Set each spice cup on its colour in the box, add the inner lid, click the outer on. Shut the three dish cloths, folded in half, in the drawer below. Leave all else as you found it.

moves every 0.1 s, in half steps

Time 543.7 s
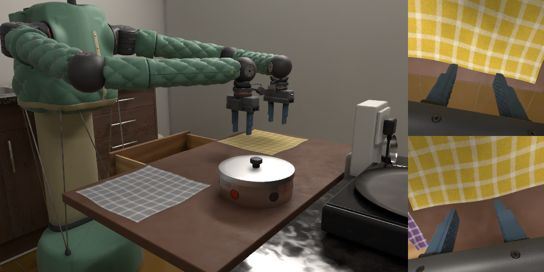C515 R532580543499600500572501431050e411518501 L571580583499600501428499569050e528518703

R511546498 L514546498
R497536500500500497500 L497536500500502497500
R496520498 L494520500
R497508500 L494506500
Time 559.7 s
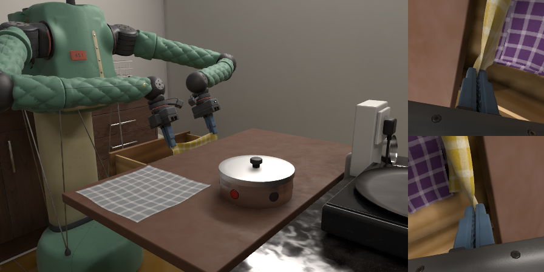C515 R469590539531591473569459440002e358528470 L506590582531591473431541560002e523528717

R488522508496500496500 L488520508496500496500
R487520509 L487518509497500497500
R485518511499500496500 L485518511497500497500
R485516511 L485518511
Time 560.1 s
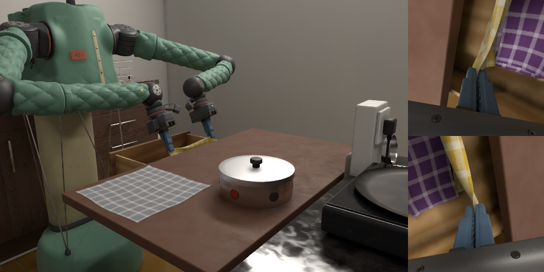C515 R467595541533590471568456441002e357531471 L504595584533590471432544559002e522531719

R485516511499500499500 L485516511500500497500
R485518511499500499500e503506503 L485516511500500497500
R484518512e501510504 L484516512499500499500
R484516512499500499500 L484516512499500499500
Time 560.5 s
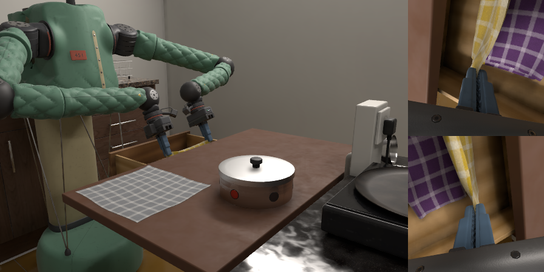C515 R464599543534589471567455442002e357533471 L502599586534589471432545558002e521533721

R483516513499500499500 L483516513499500499500
R484516512 L484516512
R485516511499500499500 L485514511499500499500
R487514509 L487512509
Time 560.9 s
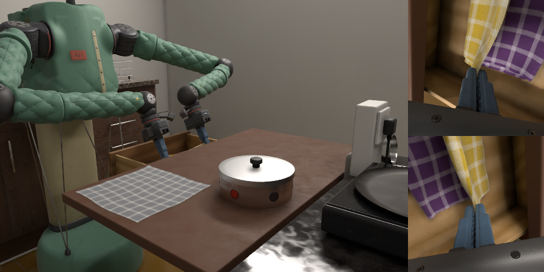C515 R461602545535589470567454442002e356536472 L499602588535589470433546558002e520535723

R488510508499500499500 L488510508499500499500
R491506505 L491506505
R494504503 L494502503
hold
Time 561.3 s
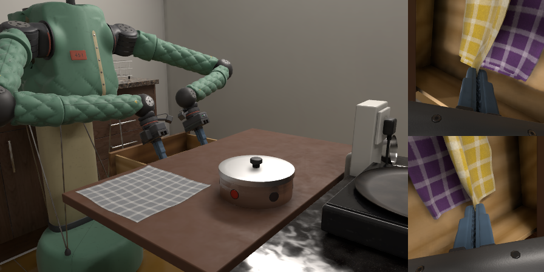C515 R460605547535588469567453442002e356538472 L497604590535588469433547558002e519536724

R497498500 L497498500
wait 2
R497496500 L496496501
R494496503 L494496503
R491496505 L491496505
